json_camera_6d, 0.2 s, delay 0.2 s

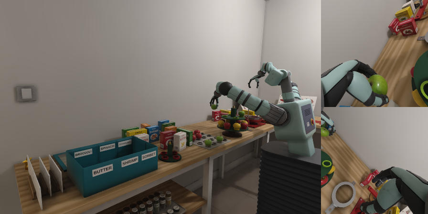R 843 -182 1716, -1 99 15, -65 -12 75, 51, tips 12 7 104, 18 71 105, 4 71 105. L 469 -3 1644, -1 99 15, 33 14 -93, 45, tips 12 -9 104, 18 -65 105, 3 -67 105. Base. Camera 479, 1 -99 -15
{"right": {"position": [0.843, -0.182, 1.716], "rotation": [-0.757, 0.093, -0.647, -0.654, -0.117, 0.748], "gripper": 0.051, "thumb": [0.012, 0.007, 0.104], "index": [0.018, 0.071, 0.105], "middle": [0.004, 0.071, 0.105]}, "left": {"position": [0.469, -0.003, 1.644], "rotation": [0.944, -0.041, 0.328, 0.331, 0.143, -0.933], "gripper": 0.045, "thumb": [0.012, -0.009, 0.104], "index": [0.018, -0.065, 0.105], "middle": [0.003, -0.067, 0.105]}, "base": [0.000, 0.000, 0.000]}

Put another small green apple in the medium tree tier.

{"right": {"position": [0.843, -0.183, 1.717], "rotation": [-0.756, 0.093, -0.647, -0.654, -0.118, 0.747], "gripper": 0.052, "thumb": [0.012, 0.006, 0.104], "index": [0.018, 0.071, 0.105], "middle": [0.003, 0.071, 0.105]}, "left": {"position": [0.577, -0.024, 1.671], "rotation": [0.916, -0.049, 0.398, 0.401, 0.136, -0.906], "gripper": 0.030, "thumb": [0.013, -0.020, 0.103], "index": [0.017, -0.057, 0.104], "middle": [0.003, -0.062, 0.104]}, "base": [0.000, 0.000, 0.000]}
